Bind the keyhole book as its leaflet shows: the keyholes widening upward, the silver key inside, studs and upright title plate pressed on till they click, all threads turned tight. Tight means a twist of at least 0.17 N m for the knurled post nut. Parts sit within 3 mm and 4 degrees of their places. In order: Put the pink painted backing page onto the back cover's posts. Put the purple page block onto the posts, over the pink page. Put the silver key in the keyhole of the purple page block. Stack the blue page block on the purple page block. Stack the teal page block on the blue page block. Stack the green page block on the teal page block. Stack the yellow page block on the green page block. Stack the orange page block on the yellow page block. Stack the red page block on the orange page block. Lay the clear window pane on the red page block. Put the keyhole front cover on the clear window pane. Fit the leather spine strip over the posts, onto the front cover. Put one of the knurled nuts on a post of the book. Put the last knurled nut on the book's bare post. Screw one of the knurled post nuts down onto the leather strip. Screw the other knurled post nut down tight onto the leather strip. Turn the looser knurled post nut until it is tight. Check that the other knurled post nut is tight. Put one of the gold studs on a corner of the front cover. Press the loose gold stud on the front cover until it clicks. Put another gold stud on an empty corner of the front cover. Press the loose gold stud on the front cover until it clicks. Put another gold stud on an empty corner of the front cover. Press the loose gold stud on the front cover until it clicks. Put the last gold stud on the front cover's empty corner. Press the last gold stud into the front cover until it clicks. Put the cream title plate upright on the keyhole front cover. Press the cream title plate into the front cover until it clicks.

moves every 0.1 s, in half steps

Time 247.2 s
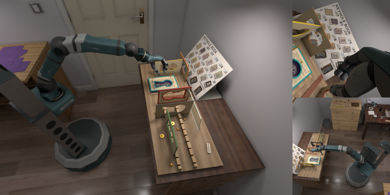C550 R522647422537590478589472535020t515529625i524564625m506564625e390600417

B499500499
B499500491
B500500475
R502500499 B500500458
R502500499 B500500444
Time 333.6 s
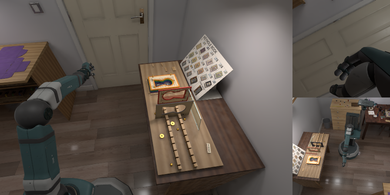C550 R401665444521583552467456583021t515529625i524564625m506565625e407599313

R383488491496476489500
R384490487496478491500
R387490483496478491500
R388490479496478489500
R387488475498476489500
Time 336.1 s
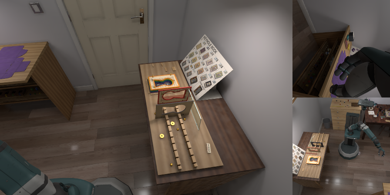C550 R271651378496576565400494500021t515529625i524564625m506565625e370597292

R454494444501484494500
R471496464501490496500
R488498483
hold
hold
hold
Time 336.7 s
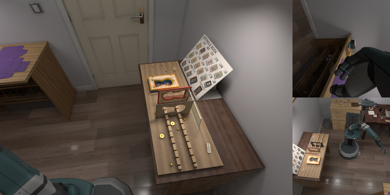C550 R266650372494575566400497494021t515529625i524564625m506565625e368597290

hold
R500500500
hold
R502500499
R502500499
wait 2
B500500498
B500500494
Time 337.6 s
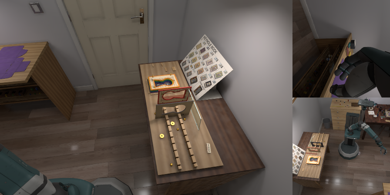C550 R267651372494575566400497495021t515529625i524564625m506565625e368596290

B500500487
B500500479
R501500502 B500500472
B500500465
B500500459
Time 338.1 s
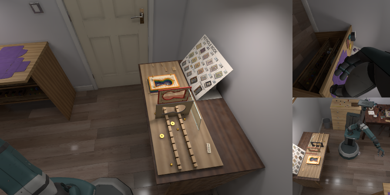C550 R278651384500575566400497503021t515529625i524564625m506565625e372596293

R502500500 B500500453
B500500447
B500500441
R502500500 B500500436
B500500431
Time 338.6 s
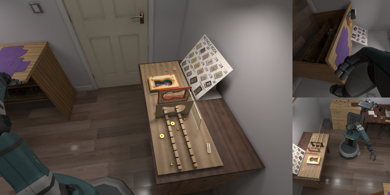C550 R309651407513575565403497523021t515529625i524564625m506565625e383596299

B500500428
R502498500 B500500424
B500500421
B500500418
B500500417
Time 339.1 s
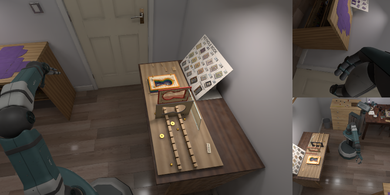C550 R359651429531575558413497550021t515529625i524564625m506565625e399596304

R500500500 B500500415
B500500414
B500500413
B500500414
B500500415
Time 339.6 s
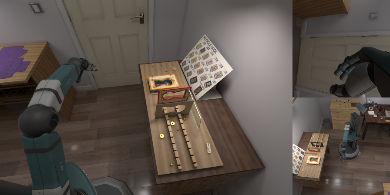C550 R420651435548575546433497575021t515529625i524564625m506565625e418596304

B500500417
B500500419
B500500421
B500500425
B500500429
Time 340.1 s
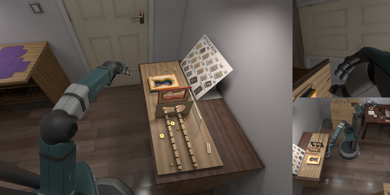C550 R475651423559575530458497591021t515529625i524564625m506565625e435596299

B500500434
B500500438
B500500444
R500500500 B500500449
B500500456
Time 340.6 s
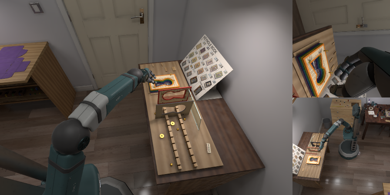C550 R513651404564575516479497598021t515529625i524564625m506565625e447596291

B500500461
R498500500 B500500468
B500500475
B500500482
R500498502 B500500489
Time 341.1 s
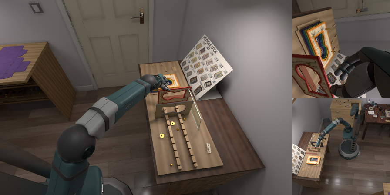C550 R530651391565575509490497599021t515529625i524564625m506565625e452596287

B502500496
B511500499
B526500500
B538500500
R504504499 B541500500
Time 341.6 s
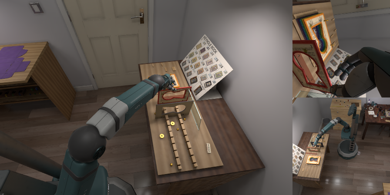C550 R541651391565575508491497600021t515529625i524564625m506565625e462596287

B534500499
B519500499
hold
hold
hold
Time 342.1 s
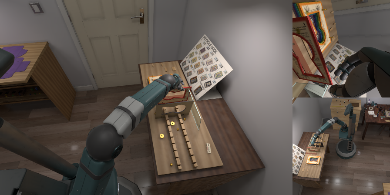C550 R550650391566575508491497600021t515529625i524564625m506565625e471596287

hold
hold
hold
hold
R492510508500498500500i500501500m500501500
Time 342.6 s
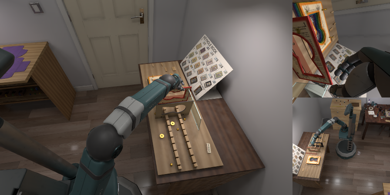C550 R550651391565575508491497600021t515529625i524564625m506565625e471596287

R481522518500496500500
R471534526500494500500
R466538529500492500500
R471534526
R481530518500496500500
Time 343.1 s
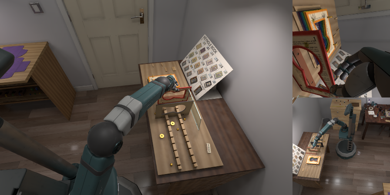C550 R544659398565575511486497599022t515529625i524565625m506565625e470598291

R487528509
R493526503
R498524500
R500522500
R500514500
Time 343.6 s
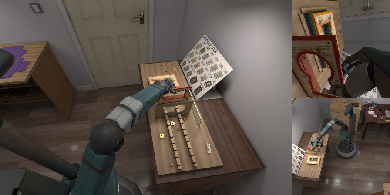C550 R542666399565575512485497599022t515529625i524565625m506565625e471600293

hold
hold
Rt500506499i500495500m500496500
hold
Rt500505500i500495500m500496500
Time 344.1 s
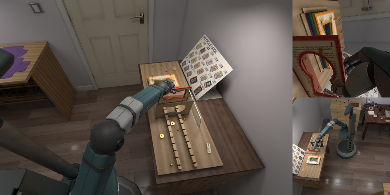C550 R542666399565575512485497599013t515534624i524561625m506562625e471600293

Rt500503500i500495500m500496500
Rt500503500i500495500m500496500
Rt500504500i500495500m500496500
Rt500504500i500494500m500495500
Rt500504500i500494500m500495500
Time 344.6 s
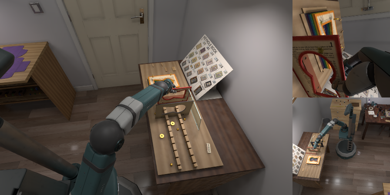C550 R542666399565575512485497599003t515537625i524554626m506556625e471600293

Rt500499500i500499499m500495500
Rt500502499i499497499m500499500
Rt501511497i498494498m500498499
Rt502518494i498491497m499495497
Rt502522491i497489495m499492495
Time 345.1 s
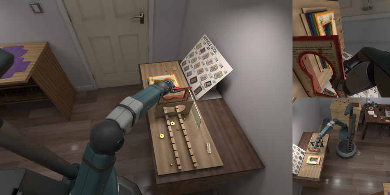C550 R542666399565575512485497599000t515538624i524553626m506554625e471600293

Rt502520492
Rt502520492i497488495m500492495
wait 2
R492494500500500502500
R482490500499500504500
R467490500501500506500
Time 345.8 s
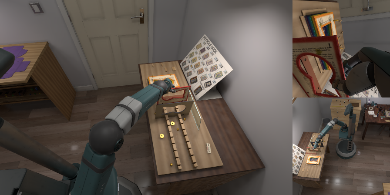C550 R540666399564576512485497599000t515539624i524552626m507554625e470599292

R457494500500500508500
R452496501500500510500
R452498501497500512500
R452498501498500510500
R451500501500500510500
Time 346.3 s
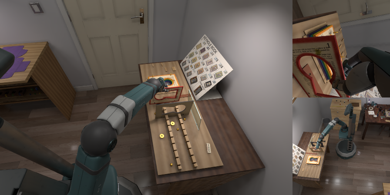C550 R528665399557581511486497599000t515539624i524552626m507554625e465596290

R455500500498500510500
R461498501498500508500
R475498502
R490500500500500502500
R498500500500500502500
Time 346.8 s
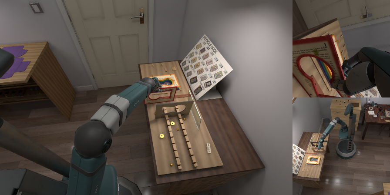C550 R520665399552584510486497599000t515539624i525553626m507554624e463595289

hold
hold
R500504500
R500508500
R500510500
R500508500t502515495i497491497m499493498
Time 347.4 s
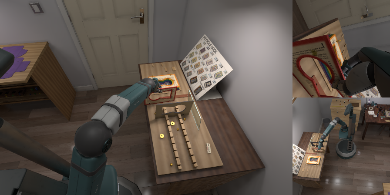C550 R520666399552585510486497599000t515539624i524553626m507554624e463595290

Rt501505498i499497499m499498499
Rt500499500i500501500m500501500
Rt500497500i501504500m500503500
R500502502t500496500i500505500m501505500
Rt500495499i500509499m500507500
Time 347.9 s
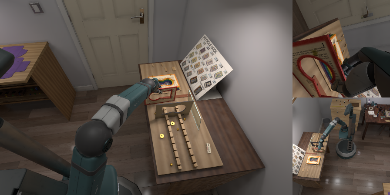C550 R520667399552585510486497599008t515535624i525557626m507558625e463595290

Rt500497500i499505499m500504500
Rm499501501
R502500499500500498500
R512498501502496492500
R526498504503494488500
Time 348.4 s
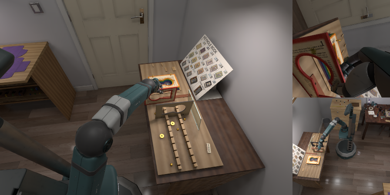C550 R522666399555583512484496599014t515532624i524561625m506561625e463595290

R538498505501496486500
R546498507501496486500
R548498507503498486500
R550500508503500488500
R546498507502500490500
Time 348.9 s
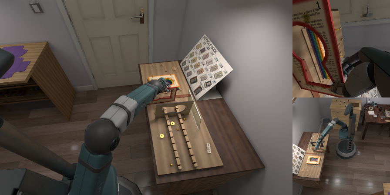C550 R534666401564576514482497598014t515532624i524561625m506561625e467598292

R540500505502500492500
R524498502501500494500
hold
hold
Rt500506500i500496500m500495500
hold
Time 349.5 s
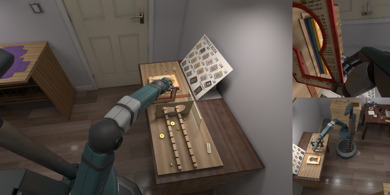C550 R539666402566574515481497598011t515534624i524560625m506559626e469600294

R500500500t500506500i500496500m500494500
Rt500505500i500496500m500494500
Rt500500499i500496500m500499499
Rt500500499i500495500m500500499
Rt501502499m500498499
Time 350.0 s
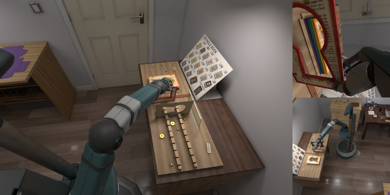C550 R539666402566573515481497598003t515537624i524554626m507555626e469600294

Rt501511497i499498499m499494498
Rt502519494i498496497m499491496
Rt503523492i498493496m499490495
Rt503521492i498492496m499489495
hold
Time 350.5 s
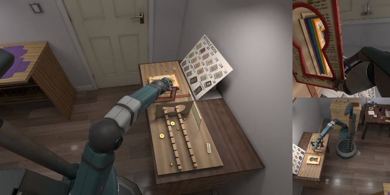C550 R539666402566573515481497598000t515540624i524555625m506554626e469600294

Rm499489494
Rt502519492
hold
R500496500
R500484500
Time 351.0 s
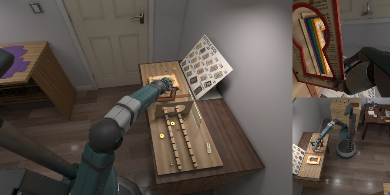C550 R539666402566573515481497598000t515540624i523555625m506554625e469600294

R500468500
R500458498
R500452498
R500436500
R500420500
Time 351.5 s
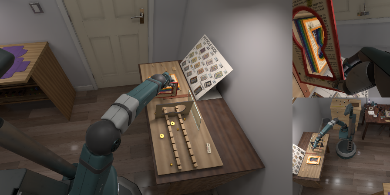C550 R539654402566573515481497598000t515540624i523555625m506553625e468598291

R498404500
R497398495
R490398483
R481402469
R472412454
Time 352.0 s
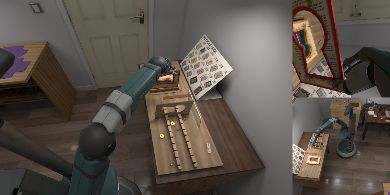C550 R536628399566573515481497598000t515540624i523555625m506553625e465594287

R464418444
R461424439t501519493i498490496
R461424437
R465428440
R466432445
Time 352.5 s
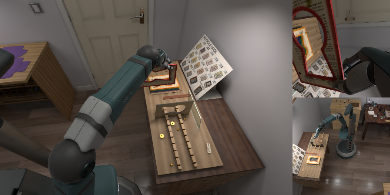C550 R527607383566573516481496598000t515540624i523555625m506553625e457585272

R473446457
R482464471
R491482486
hold
hold
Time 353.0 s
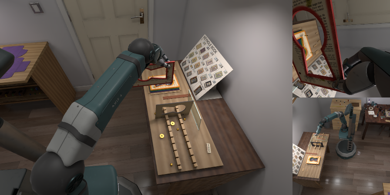C550 R522599376566573515481496598000t515540624i523555625m506553625e453583266

hold
R500498500500500500500
Rt499517494i499492498m499491496
Rt499513495i499494498m500493497
Rt499510496i499495498m500494497
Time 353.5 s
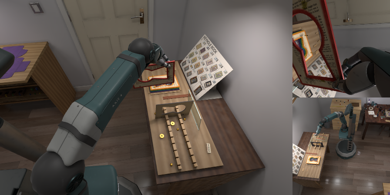C550 R522599376566573515481496598000t514539625i524555625m506554625e453583267

Rt499508497i499496498
Rt499507498i499497499m500495498
Rm500496499
Rt499507498m500497499
R500500500499504506500t499507498
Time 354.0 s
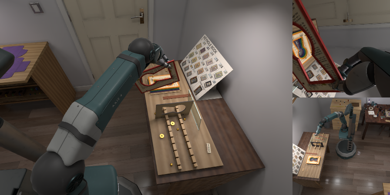C550 R522599376566574515481496598001t514538625i523555625m507554626e453583267

R502498500499508514500t500506498i500498499
R504498501499514522500
R504498501498520526500
R503498503497522530500
R503496503499524531500
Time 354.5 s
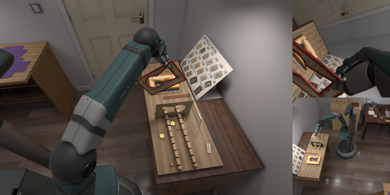C550 R522599376549587504498496600002t514538625i524555625m507554626e458586274

R503498503499524529500
R504498501500524527500t501506499
R506498501502526527500
R506498499502528527500
R504498499504528526500
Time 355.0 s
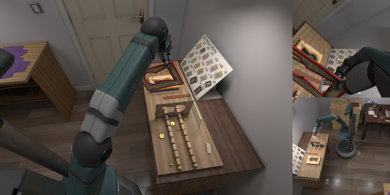C550 R523599376526597496523498597002t514538625i524555625m507553626e465592283

R504498499507530524500
R504498499507530522500
R504500499507530522500
R504500499508530520500
R504500499509530521500
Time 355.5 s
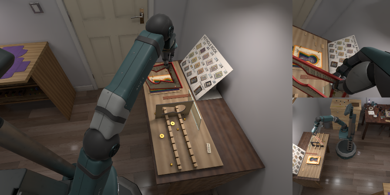C550 R523599376504600499550499587002t514537625i524555625m507553625e469596288

R503498497512530519500
R503498497512530517500
R503498495515530516500
R503500497515530516500t502506498m499497499
R501500496517530516500
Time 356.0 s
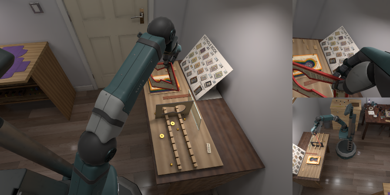C550 R523599376489599512572499569002t514537625i524555625m507553626e467593284

R501500496519530515500
R501498494522530513500
R501500494522528513500
R501500494520526513500
R501500496520524513500
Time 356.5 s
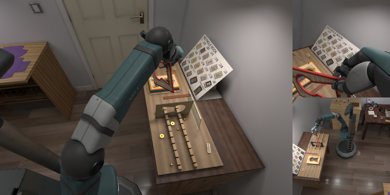C550 R523599376483593534588499548002t515537625i524555625m506553626e462588275

R501500496516520510500
R501500496513514507500
R500500498505508503500
R500500498
R500500498500500500500
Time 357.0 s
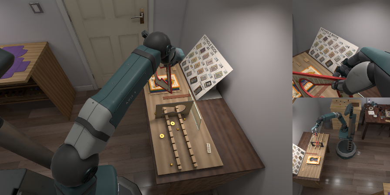C550 R523599376482589542592500540002t515538625i524555625m506553626e460586272

hold
hold
Rt500508497m500497498
Rt501514495i499495498m500494497
Rt501521492i498492497m499491495
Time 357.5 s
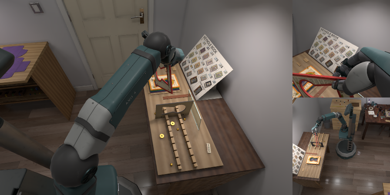C550 R523599376482589542592500540000t515538625i524555625m507553625e460586272

Rt501521492i498491497m499490495
hold
hold
hold
B500500494
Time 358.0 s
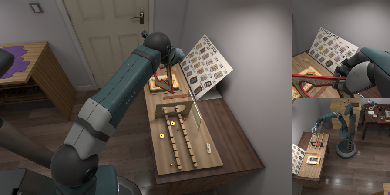C550 R523599376482589542592500540000t515539625i524554625m507553625e460586272

B500500484
B500500472
B500500461
R502500499 B500500451
B500500441
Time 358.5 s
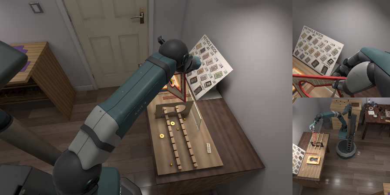C550 R540599362488589544596500527000t515539625i524554625m507553625e462586268

B500500434
R500498498 B500500428
B500500424
B500500421
B500500420
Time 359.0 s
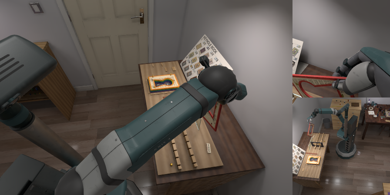C550 R567599326500589546600500500000t515539625i524554625m507553625e467586257

B500500422
B500500424
B500500429
B500500434
B500500442
